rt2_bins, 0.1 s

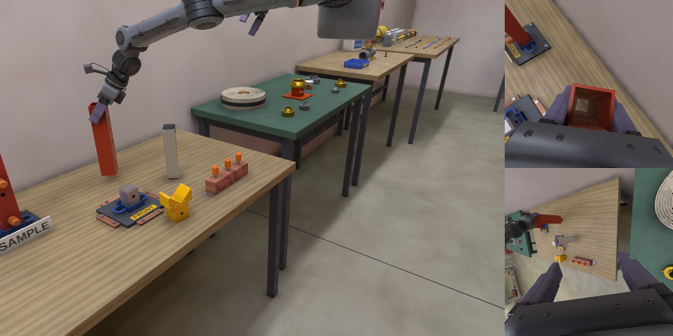R 422 -228 480, 31 53 -79, -10 -81 -58, 94. L 758 364 243, 52 27 -81, 45 -89 -1, 54. Base. Camera -74 1306 629, 26 -85 -45, -95 -30 1

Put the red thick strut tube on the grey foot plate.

0 128 128 128 128 128 128 0 122 135 133 131 128 115 135 128 128 128
